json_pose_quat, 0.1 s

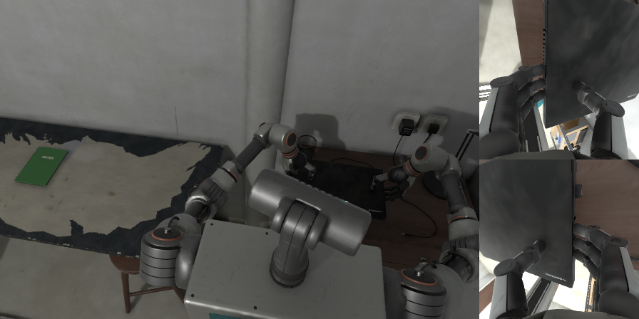R 626 -341 132, 0 39 -92, -1 -92 -39, 40, tips 0 -29 145, 23 28 147, 0 28 147, -23 28 147. L 628 -46 130, 0 -39 -92, 1 -92 39, 39, tips 0 29 145, 23 -28 146, 0 -28 146, -23 -28 147. Base. Camera -229 35 1225, 63 12 -76, 19 -98 0
{"right": {"position": [0.626, -0.341, 0.132], "rotation": [0.201, -0.980, 0.005, 0.000], "gripper": 0.040, "thumb": [0.000, -0.029, 0.145], "index": [0.023, 0.028, 0.147], "middle": [0.000, 0.028, 0.147], "ring": [-0.023, 0.028, 0.147]}, "left": {"position": [0.628, -0.046, 0.130], "rotation": [0.199, 0.980, 0.004, -0.002], "gripper": 0.039, "thumb": [0.000, 0.029, 0.145], "index": [0.023, -0.028, 0.146], "middle": [0.000, -0.028, 0.146], "ring": [-0.023, -0.028, 0.147]}, "base": [0.000, 0.000, 0.000]}

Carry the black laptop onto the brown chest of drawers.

{"right": {"position": [0.625, -0.324, 0.136], "rotation": [0.216, -0.976, -0.001, -0.002], "gripper": 0.024, "thumb": [0.000, -0.030, 0.145], "index": [0.023, 0.004, 0.139], "middle": [0.000, 0.005, 0.140], "ring": [-0.023, 0.005, 0.140]}, "left": {"position": [0.624, -0.060, 0.137], "rotation": [0.217, 0.976, 0.000, 0.000], "gripper": 0.024, "thumb": [0.000, 0.029, 0.144], "index": [0.023, -0.009, 0.140], "middle": [0.000, -0.005, 0.139], "ring": [-0.023, -0.002, 0.138]}, "base": [0.000, -0.014, -0.001]}
